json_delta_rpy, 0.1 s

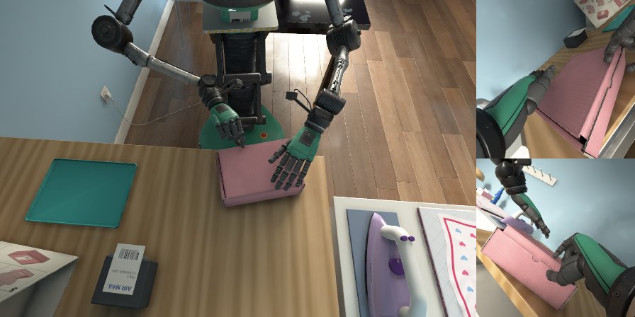R 520 -28 894, 66 29 -69, 63 28 72, 19, tips 15 22 125, 15 68 125, 6 43 74, -10 40 66, -21 39 60. L 599 105 878, 17 -26 -95, -81 50 -29, 26, tips 55 -104 74, 24 -136 105, 4 -153 102, -18 -144 98, -40 -122 85. Base. Camera 930 -42 1551, -47 1 -88, 5 100 -2

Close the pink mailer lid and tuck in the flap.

{"right": {"position": {"x": 2.0, "y": -11.3, "z": 13.9}, "rotation": {"roll": 0.0, "pitch": 0.0, "yaw": -0.6}, "grip": 0.21}, "left": {"position": {"x": -10.6, "y": 17.6, "z": 7.7}, "rotation": {"roll": 2.0, "pitch": 0.8, "yaw": -3.4}, "grip": 0.30}}
